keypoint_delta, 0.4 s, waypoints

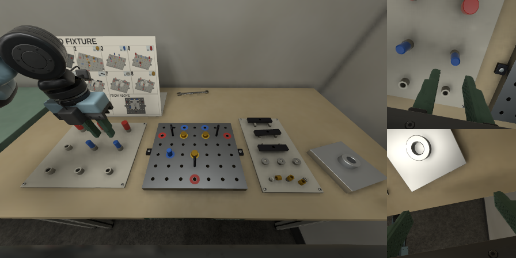R 522 248 108, -1 100 0, 100 1 0, 110. L -261 285 243, 1 100 0, 100 -1 0, 32. Base. Head 0 48. Camera 384, 0 74 67, 100 0 0

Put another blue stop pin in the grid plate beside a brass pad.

R500500500500501500500501500 L421514510499500499499500498 B500500500 E499500
